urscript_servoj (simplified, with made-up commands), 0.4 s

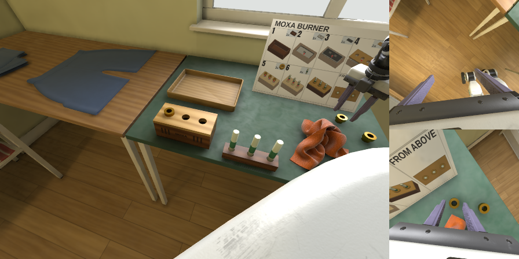R joints 74 96 -85 60 -89 78 -122, 267 -775 848, 0 -12 -99, -100 6 0, 54. L joints 107 63 -86 111 105 -105 50, 399 300 1013, 0 0 -100, 0 -100 0, 128. Torso joints 317. Base. Head -30 48. Camera 138 -39 1285, 58 -34 -74, -50 -87 0
right: servoj([1.2889, 1.6678, -1.4768, 1.0434, -1.5579, 1.3553, -2.1231])
right: rq_move(147)
left: servoj([1.8652, 1.1050, -1.4952, 1.9419, 1.8240, -1.8347, 0.8771])
left: rq_move(0)
set_torso([0.317])
set_base([0.000, 0.000, 0.0000])
set_head([-0.5245, 0.8369])

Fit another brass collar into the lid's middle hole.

right: servoj([1.2526, 1.6447, -1.5383, 1.0148, -1.5039, 1.2724, -2.1317])
left: servoj([1.8595, 1.1105, -1.5078, 1.9502, 1.8153, -1.8188, 0.8756])
set_torso([0.323])
